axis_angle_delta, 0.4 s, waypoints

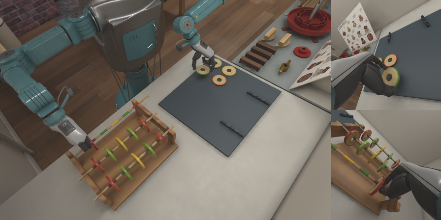R 552 -488 106, 0 0 -100, 99 12 0, 0, tips 15 36 124, 17 54 125, 6 45 66. L 517 108 53, 4 -9 -99, -76 -64 2, 41, tips 15 -8 125, 15 -85 126, 7 -43 69. Base. Camera 979 -421 742, -47 30 -83, 62 78 -7

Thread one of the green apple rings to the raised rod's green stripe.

right position: 0.0 0.0 0.0; thumb: 0.1 0.5 -0.1; index: 0.1 -0.4 -0.1; middle: 0.0 0.0 0.0
left position: -0.3 -8.9 3.2; rotation: -0.83 -0.37 -0.42 25.1; gripper: 2.6; thumb: 0.1 -0.5 0.0; index: 0.0 0.4 0.0; middle: 0.0 0.0 -0.2
base: 0.0 0.0 0.0
